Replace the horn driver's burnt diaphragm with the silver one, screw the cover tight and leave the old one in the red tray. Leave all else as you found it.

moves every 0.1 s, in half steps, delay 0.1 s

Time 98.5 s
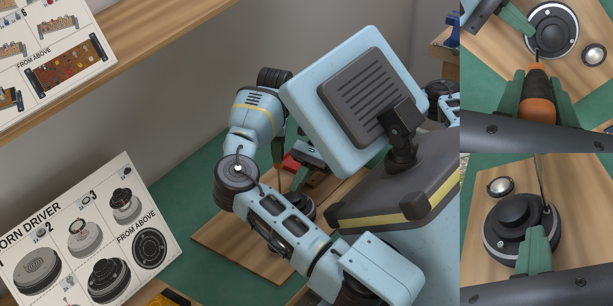C537 R517825635446553435423499564000e623793685 L509793633500600500510500401029e485753561

L500506500500378502500
L500506502500378500500
L500506502500378500500e504482494
L500506502500378502500
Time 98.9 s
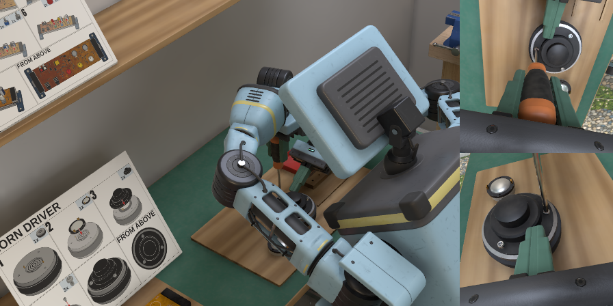C537 R517825635446553435423499564000e623793685 L509793633500600499584500446029e486750560

L500506502500378502500
L500506502500378502500
L500506502500378500500
L500506502500376500500e508478495
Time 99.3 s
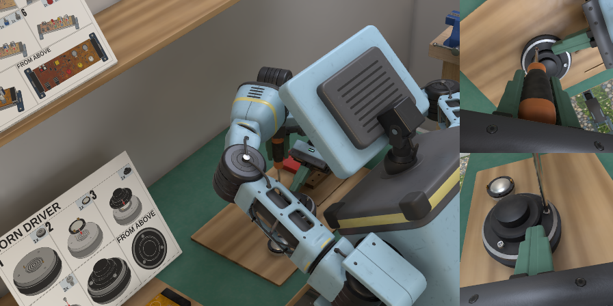C537 R517825635446553435423499564000e623793685 L509793633500600499595500532029e487746560

L500506502500378502500
L500506502500378502500
L500506502500378502500
L500506502500378500500
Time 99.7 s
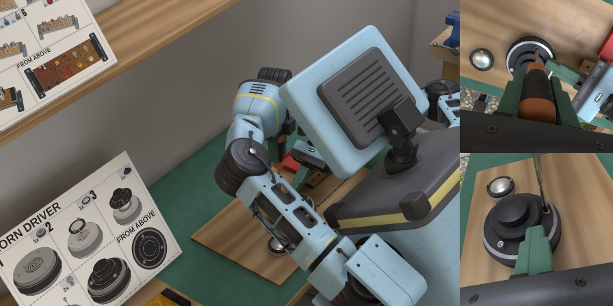C537 R517825635446553435423499564000e623793685 L509793633500600499535500594029e489741558

L500506502500378500500
L500506502498386500500e518474497
L500506502498426500500
hold
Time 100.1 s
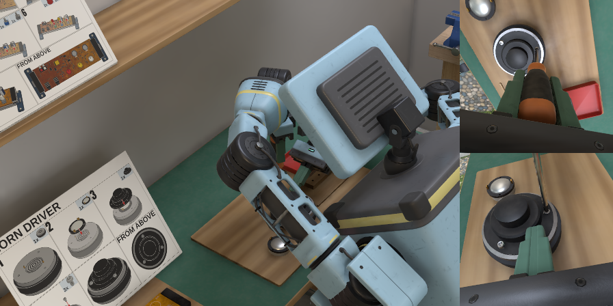C537 R517825635446553435423499564000e623793685 L509793633501600500454501589029e492736558

hold
L500506500500500500500
hold
hold
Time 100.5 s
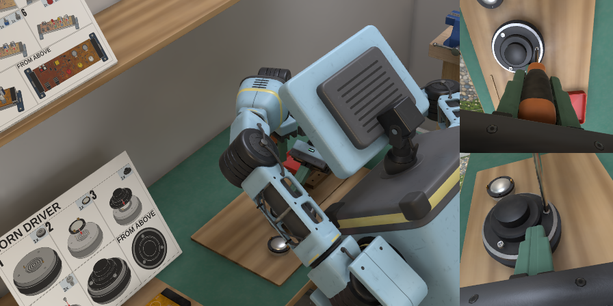C537 R517825635446553435423499564000e623793685 L509793633501600500449500586029e492736557

L500498502
L500490502498508500500
L500488502498550500500
L498494502500594498500
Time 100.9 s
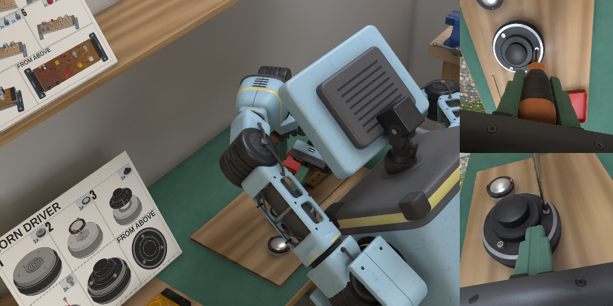C537 R517825635446553435423499564000e623793685 L510791633500600499463501593029e492736558

L498500500500616498500
L498502500500620498500
L500502500500622500500
L498500502500622500500
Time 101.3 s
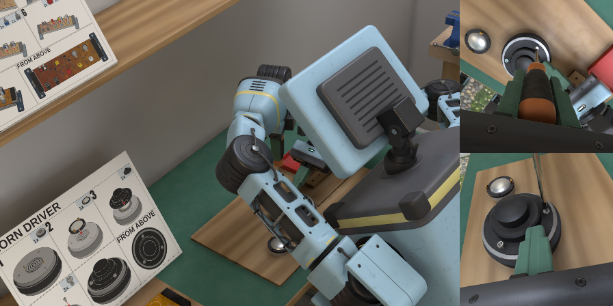C537 R517825635446553435423499564000e623793685 L509791633500600499547501588029e489742559

L498500502500622498500
L498502502500620498500e492518503
L498500500500620498500
L500500500500622500500
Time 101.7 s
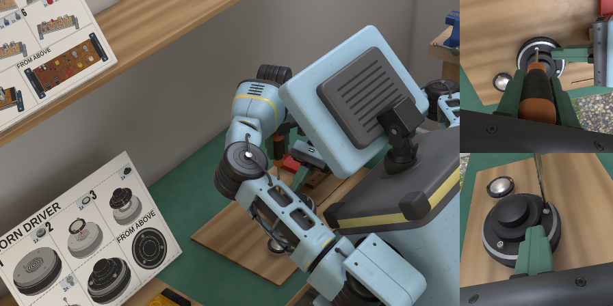C537 R517825635446553435423499564000e623793685 L509791633500600499598500519029e487746560

L500500502500622500500
L500502502500620498500
L500500502500620498500e494514500
L498502500500622498500
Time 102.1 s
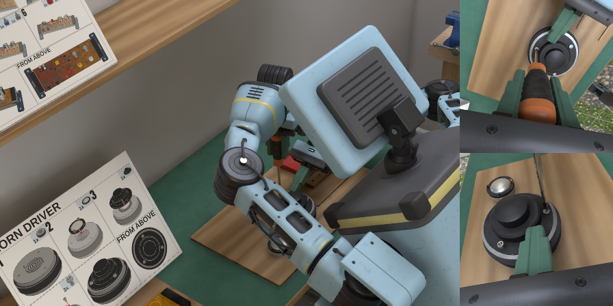C537 R517825635446553435423499564000e623793685 L509791633500600500575500434029e486750561

L498500500500620500500
L500500502500620500500
L500500502500620498500
L500500502498622498500
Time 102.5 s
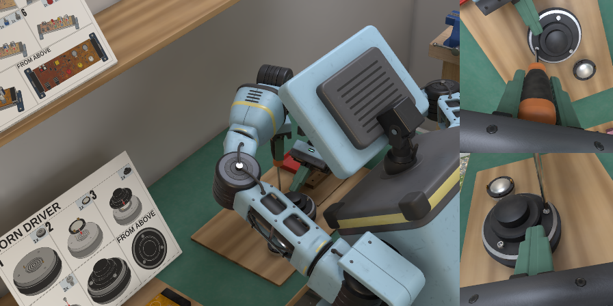C537 R517825635446553435423499564000e623793685 L509791633500600501497501400029e485754561

L500502502498622500500e500508502
L500502502500622500500
L498500500500622498500
L498500500500614498500
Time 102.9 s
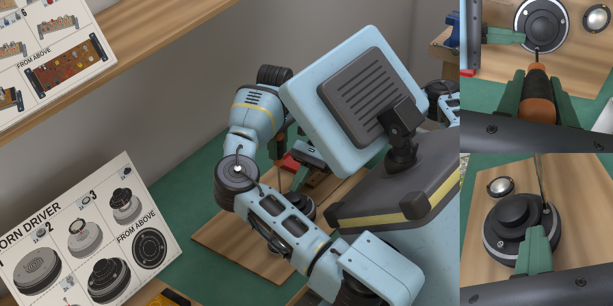C537 R517825635446553435423499564000e623793685 L509791633500600500420500441029e484756562

L500500502500572500500
hold
L500502500500504500500
hold
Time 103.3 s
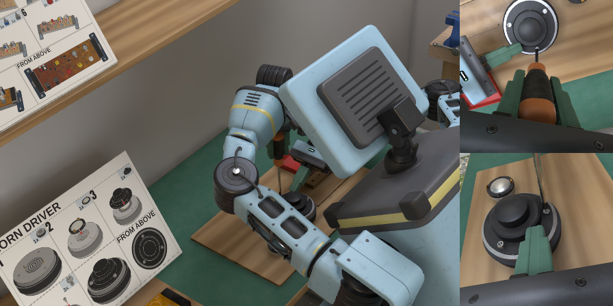C537 R517825635446553435423499564000e623793685 L509791633500600500405500469029e484757562

L498500500
hold
L498508502e498498496
L498518500500492500500e496498496
L498514500500450500500e496494494
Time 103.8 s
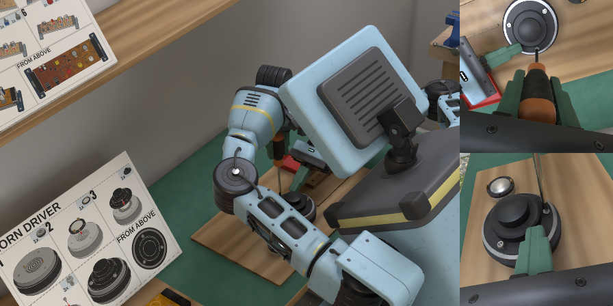C537 R517825635446553435423499564000e623793685 L509792633501600500405501468029e484757562

L500508500500406500500e500488496
L500508502498384500500e502488496
L500506502498380500500e504490500
L500506502498376500500
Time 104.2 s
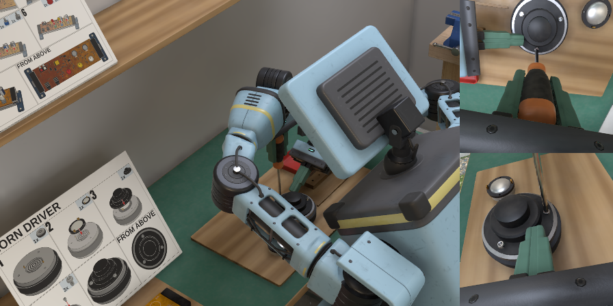C537 R517825635446553435423499564000e623793685 L509793633500600501445501416029e484754561

L500506500500376502500
L500506500500378502500
L498506502500378500500e506480498
L498506502500378500500
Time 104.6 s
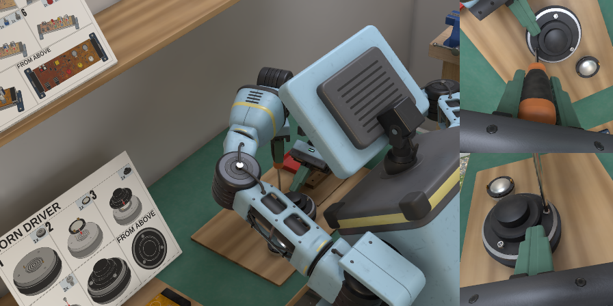C537 R517825635446553435423499564000e623793685 L509793632499600500532500405029e485751560

L500506502500378502500
L500506502500378502500
L500506502500378502500
L500506502500376502500
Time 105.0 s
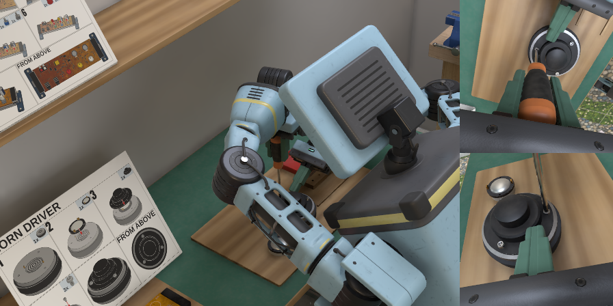C537 R517825635446553435423499564000e623793685 L509793632500600500594500465029e486747560

L500506502500378502500e510478497
L498506502500378500500
L498506502500378500500
L500506502498378502500
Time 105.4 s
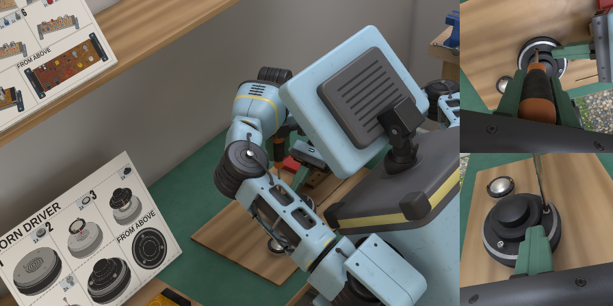C537 R517825635446553435423499564000e623793685 L509793632500600499586500552029e488743559

L500506502498376502500e516474497
L500506500498376502500
L500506500500376502500
L500506500498378502500
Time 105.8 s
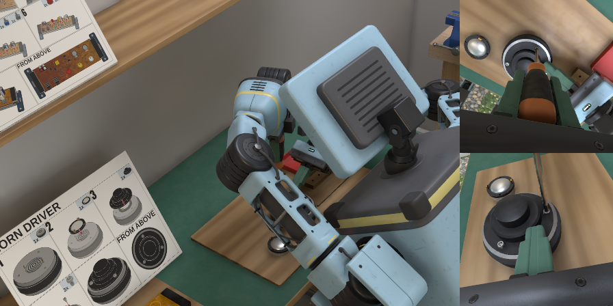C537 R517825635446553435423499564000e623793685 L509793633501600500512500599029e491737558

L498506502498386500500
L498506502498428500500
hold
L500506500
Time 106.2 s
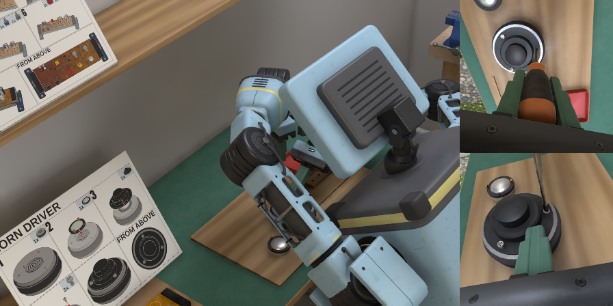C537 R517825635446553435423499564000e623793685 L509793633501600500450501586029e493735557

hold
L500504500
L500498502
L500490502498508500500e498508504
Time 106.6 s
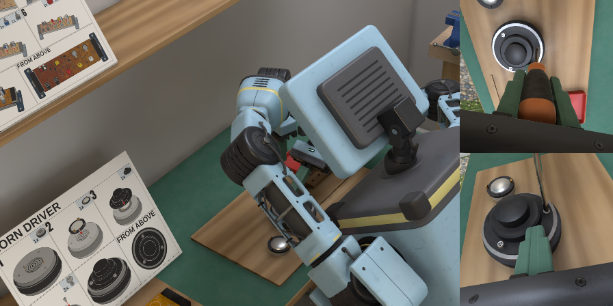C537 R517825635446553435423499564000e623793685 L509793633501600500450501586029e493735557

L500490502498550500500e490520505
L498496500500594500500
L498500500500616498500
L498500500500620498500
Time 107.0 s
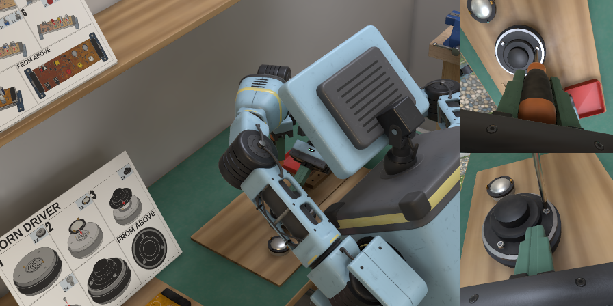C537 R517825635446553435423499564000e623793685 L509791633500600499494501600029e490739558

L500502502500620498500
L500500502500620500500
L498500502500620500500
L498500500500620498500e492514501
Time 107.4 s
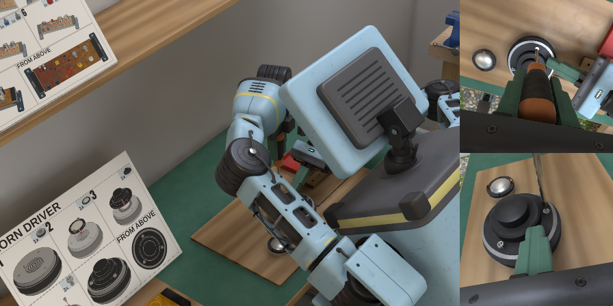C537 R517825635446553435423499564000e623793685 L509791633500600498574501567029e488745560

L498502500500614498500e496504498
L500500500500610498500
L500500502500612498500
L498500502500616498500
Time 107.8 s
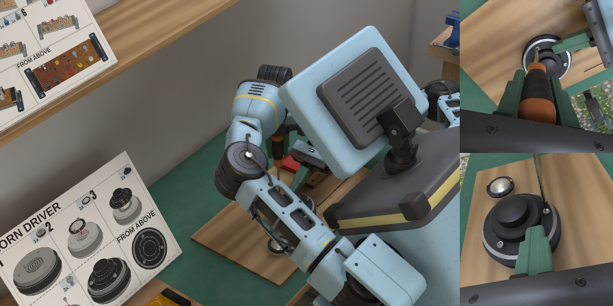C537 R517825635446553435423499564000e623794685 L509791633500600499599500490029e487747560

L498502502500618498500
L500502500500620500500e494514502
L500500502500622500500
L500500502500622498500
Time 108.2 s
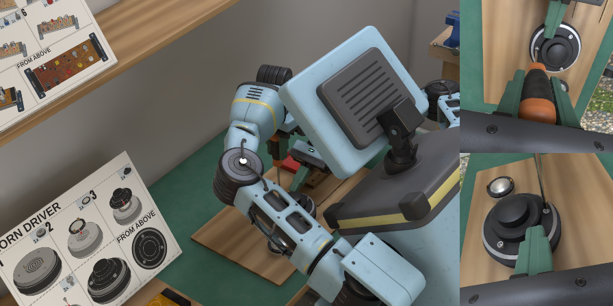C537 R517825635446553435423499564000e623793685 L509791633499600500556500417029e486751561

L500502502500622498500
L498502502500620498500
L500500500500620500500e498508502
L500500500500622500500
